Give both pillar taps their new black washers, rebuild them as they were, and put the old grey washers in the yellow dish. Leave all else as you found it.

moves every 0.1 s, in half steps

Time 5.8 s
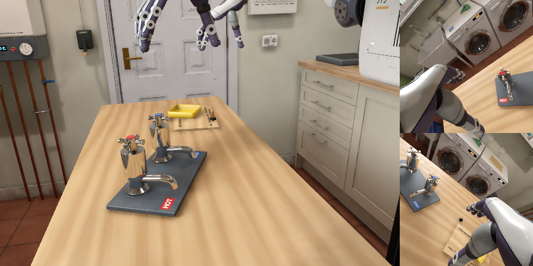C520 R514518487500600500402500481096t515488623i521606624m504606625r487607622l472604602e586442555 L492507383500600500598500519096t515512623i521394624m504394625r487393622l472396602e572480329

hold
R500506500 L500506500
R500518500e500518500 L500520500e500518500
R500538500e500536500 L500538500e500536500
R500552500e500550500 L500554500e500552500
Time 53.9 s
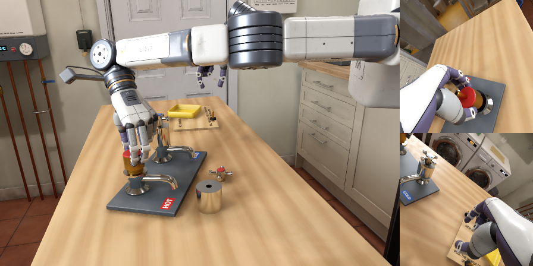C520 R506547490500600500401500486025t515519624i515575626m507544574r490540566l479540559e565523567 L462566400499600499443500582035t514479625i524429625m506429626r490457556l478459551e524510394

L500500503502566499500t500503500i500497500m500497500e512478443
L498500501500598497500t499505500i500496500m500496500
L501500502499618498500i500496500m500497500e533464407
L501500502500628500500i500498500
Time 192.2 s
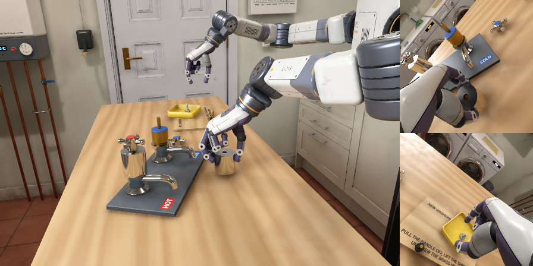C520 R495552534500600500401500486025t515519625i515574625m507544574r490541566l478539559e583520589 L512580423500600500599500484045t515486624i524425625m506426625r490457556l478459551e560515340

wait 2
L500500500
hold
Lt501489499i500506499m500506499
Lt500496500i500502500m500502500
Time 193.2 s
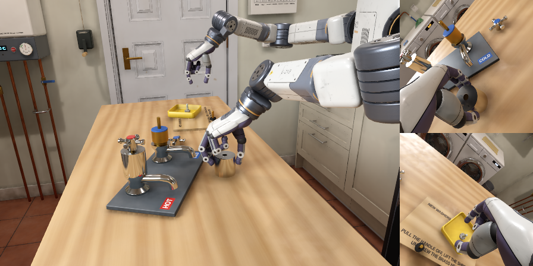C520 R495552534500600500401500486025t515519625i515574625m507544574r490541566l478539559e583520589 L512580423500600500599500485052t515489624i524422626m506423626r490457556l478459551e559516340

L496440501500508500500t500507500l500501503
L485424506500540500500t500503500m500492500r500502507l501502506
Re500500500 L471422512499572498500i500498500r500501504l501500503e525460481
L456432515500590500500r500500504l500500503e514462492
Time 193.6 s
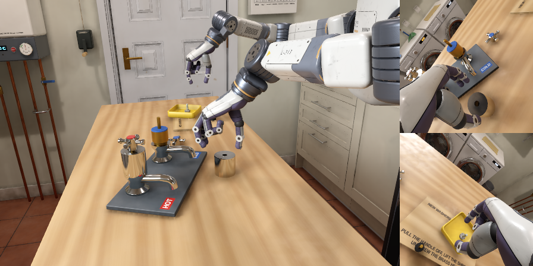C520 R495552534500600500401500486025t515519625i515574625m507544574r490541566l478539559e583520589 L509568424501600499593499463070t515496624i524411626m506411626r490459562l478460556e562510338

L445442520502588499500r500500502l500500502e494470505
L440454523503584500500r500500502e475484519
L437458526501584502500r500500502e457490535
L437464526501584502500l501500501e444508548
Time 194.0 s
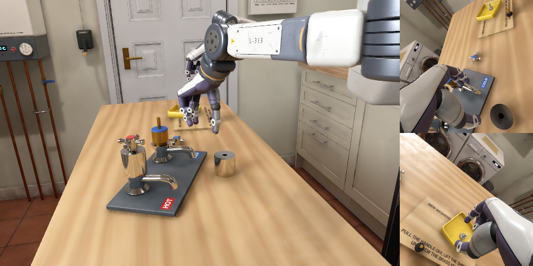C520 R495552534500600500401500486025t515519625i515574625m507544574r490541566l478539559e583519589 L498558428501600499558499418069t515495625i524411626m506411626r490459565l478460558e558505341

L432464526500590500500r500501501e426528568
L425466530502598499500e413532594
L424472532502598499500
L427480530501590502500
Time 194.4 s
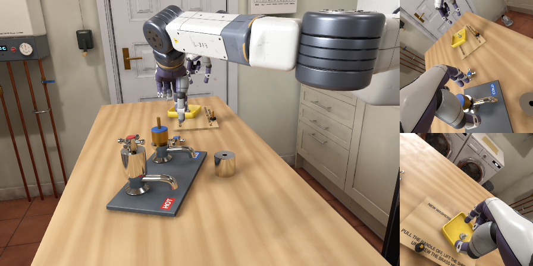C520 R495552534500600500401500486025t515519625i515574625m507544574r490541566l478539559e583519589 L484552434501600500500500400069t515495625i524411626m506411626r490460566l479460559e543510358

L432486526501582502500
L441498522501572502500
Re501500502 L452510519500564500500e452486645
L466516511498548501500e470486619
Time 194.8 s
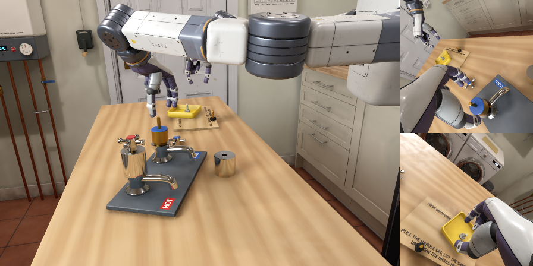C520 R495552534500600500401500486025t515519625i515574625m507544574r490541566l478539559e583520589 L473551439501600501452501412069t515495625i524411626m506411626r490460566l479460559e530510385

Re502496503 L481508505498526501500e486488568
hold
L499500496498500501500
hold
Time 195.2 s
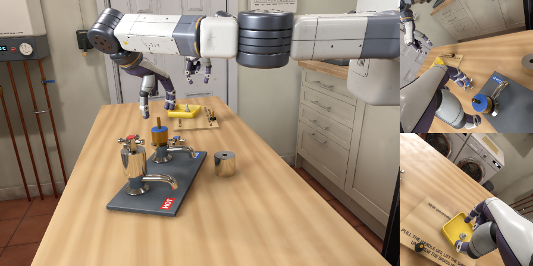C520 R495552534500600500401500486025t515519625i515574625m507544574r490541566l478539559e583519589 L471552439501600500442501418069t515495625i524411626m506411626r490460566l479460559e528508394

hold
hold
L500512500t500496500i500504500m500505500
L500524500
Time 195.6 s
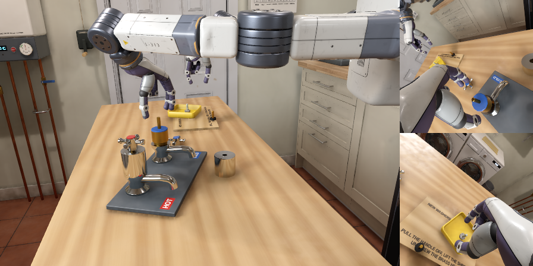C520 R495552534500600500401500486025t515519625i515574625m507544574r490541566l478539559e583519589 L471552440500600500443500418068t515495625i524412626m506412626r490460566l479460559e528508394

L500542500t500496500i500504500m500505500
L498552501t500496500i500504500m500505500
L498554501t500496500i500504500m500506500
L500548500t500496500i500504500m500506500
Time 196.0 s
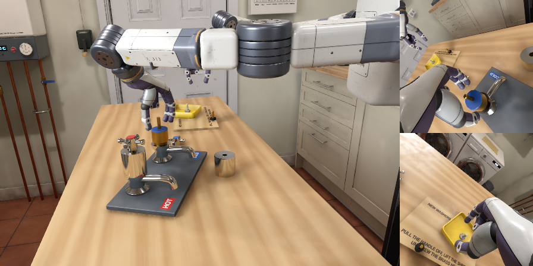C520 R495552534500600500401500486025t515519625i515574625m507544574r490541566l478539559e583519589 L471561440501600500443500418056t515489625i524417626m506419626r490460566l479460559e528513394

L500536500t500496500i500505500m500506500
L500526500t500496500i500505500m500506500
L500512500t500496500i500506500m500506500
Lt500496500i500506500m500506500
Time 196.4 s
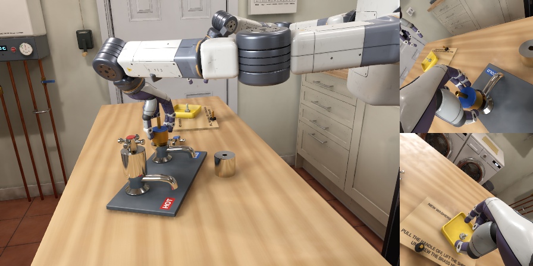C520 R495552534500600500401500486025t515519625i515574625m507544574r490541566l478539559e583519589 L471567440500600500443500418045t515485625i524423626m506426626r490460566l479460559e528516394

Lt500496500i500506500m500501499
Lt500496500i500506500
Lt500495500i500504500
Lt500499500i499501500
Lt500493499i499506499m500505499r500500499
Lt501485497i499511498m500509498r500500497l500500498
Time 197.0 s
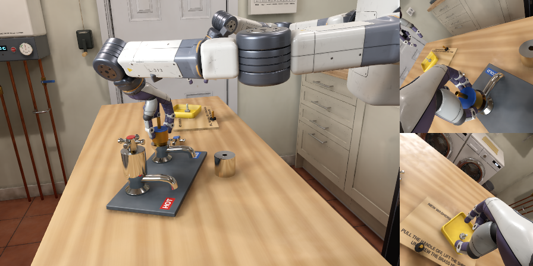C520 R495552534500600500401500486025t515519625i515574625m507544574r490541566l478539559e583519589 L471567440500600500443500418037t515480625i524428626m506428625r490460565l479460559e528516394

Lt502478495i499514497m500511497
L499500498500484500500t503469491i498518495m500515495r500500497l501500497
L498500497498454501500t503465488i497520494m499517494r500500497e517502427
Re499506498 L499500496498418501500t504463486i497522493m499519493l501499498
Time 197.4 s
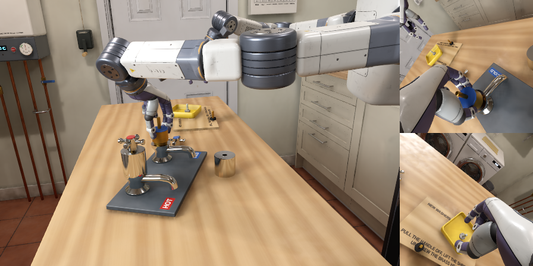C520 R495552534500600500401500486025t515519625i515574625m507544574r490541566l478539559e583519589 L471567440500600499459499409034t515478624i524429626m506429625r490460562l479460556e529516389

L499500496500392500500r500500497l500500498e544492366
L499500496501384502500t504464487l500500498e546478379
Re500500500 L499498498501388502500r500499497l500500498e543452405
L500498500501396502500e532420440
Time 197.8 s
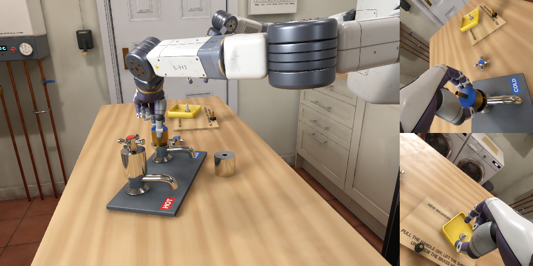C520 R495552534500600500401500486025t515519625i515574625m507544574r490541566l478539559e583519589 L471567439500600499530499404033t513478624i525429626m506429625r490460559l479460553e537512367

L500500500501404502500t506464487i496523493r500499498l500499498e525412463
L502500499501416502500e514414489
L502500499501424502500
L502500499500426500500t506467489i496521494m500516494r500499499l500499499e501448514
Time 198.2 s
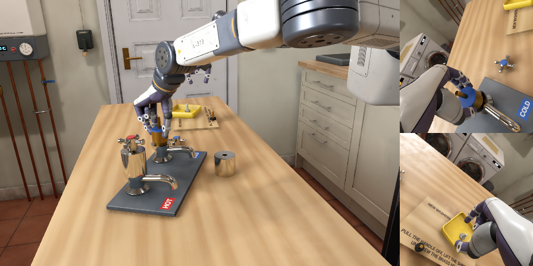C520 R495552534500600500401500486025t515519625i515574625m507544574r490541566l478539559e583520589 L471567439500600500575500434033t513478624i526429626m506429625r490459557l478459552e540496363

L500500500500422500500t506471491i496519495m500515495
L500500500500420500500t507468489i496521494m500517494r500499499
L500500500500418500500t507464486i496523492m500518493r499498499
L500500500499402498500
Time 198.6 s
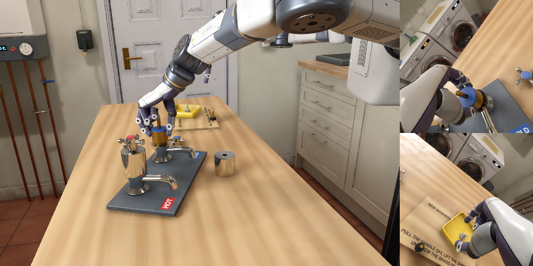C520 R495552534500600500401500486025t515519625i515574625m507544574r490541566l478539559e583520589 L471567439500600500598500481033t515478624i526429626m506430625r490457556l478458551e539491367

L501500502499384498500e466488581
L501500502500370500500
L500500503498368501500e463500613
L500500503499366498500
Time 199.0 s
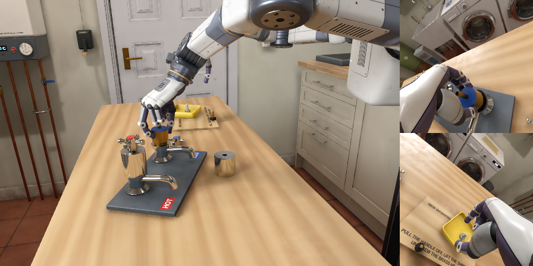C520 R495552534500600500401500486025t515519625i515574625m507544574r490541566l478539559e583520589 L471567439500600500580500560033t514479624i526430626m506430625r489457556l478458551e533490384

L500500503499366498500
L498500501499366498500e477542615
L498500501499368498500
L500500503500382500500t509462486i496521493m499517494
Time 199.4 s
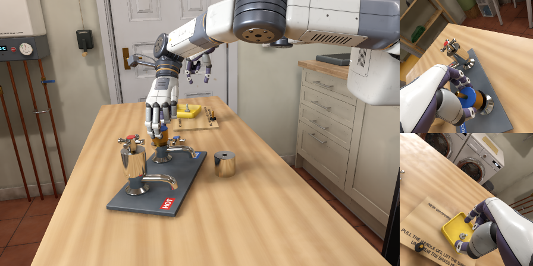C520 R495552534500600500401500486025t515519625i515574625m507544574r490541566l478539559e583520589 L471567439500600500506500600033t513479624i526431625m506430625r489457556l478458551e528497405

L501500502500398500500
L500500500500434500500
L498500501502468499500
hold
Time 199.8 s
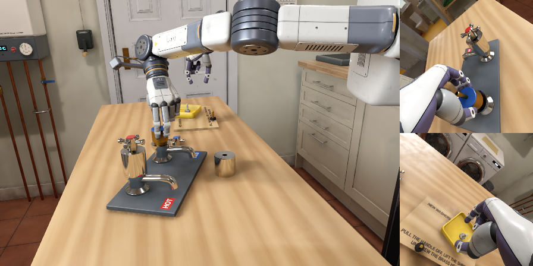C520 R495552534500600500401500486025t515519625i515574625m507544574r490541566l478539559e583520589 L471566439500600499468500595033t514479624i525430625m505430625r489457556l478458551e528504416

L498500501502498499500
hold
hold
L498500501502502499500t505476494i497514497m501510497
L498500501502508499500t501496500i499502500m500502500e500490497
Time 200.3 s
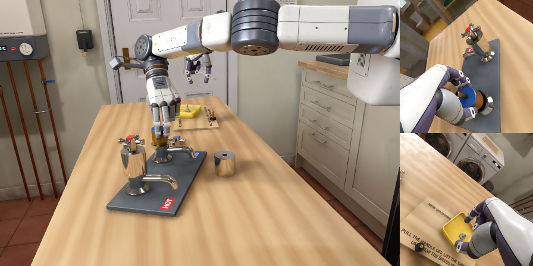C520 R495552534500600500401500486025t515519625i515574625m507544574r490541566l478539559e583520589 L471566439500600499468500595034t514479624i525430626m505430625r489457556l478458551e528505416

L498500501502534499500t500502500i500498500m500499500e501474474
L497502500502566499500t500503500i500497500m500497500
L497502500502600499500t500506499i500494499m500493499r500501501l500501501
L498500501502618499500i499494499m501493499r500501502l500500503e510446407
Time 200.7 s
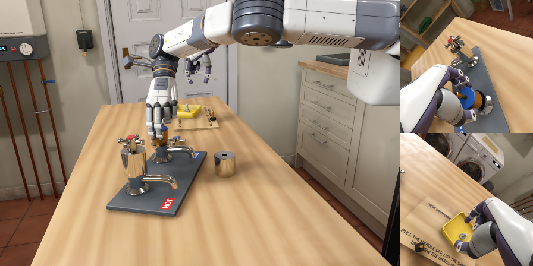C520 R495553534500600500401500486025t515519625i515574625m507544574r490541566l478539559e583520589 L470567439500600500515500599045t514484624i525425625m505425625r490458556l478459551e528499408

L501498502500630500500t501502500i499497500m501497500r500502506l500501504
L503498500500630500500t501499500r500501504l501503504
L503500500500632500500r501503504l501502505e528470388
L503500500502632499500t500498500r501502503
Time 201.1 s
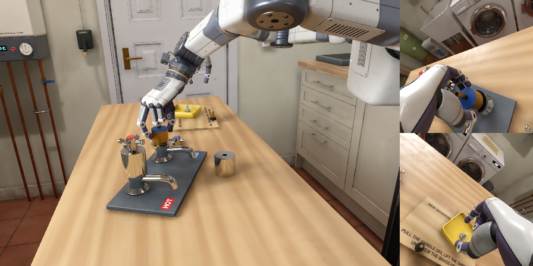C520 R495552534500600500401500486025t515519625i515574625m507544574r490541566l478539559e583520589 L470566439500600499585500552046t515484624i524423626m506423625r490461562l478461557e531491388

L503502500502632499500r500501503e538496388
L502502499502626499500l501500502
L499500498501610502500e533502427
L497498500501592502500r500499501
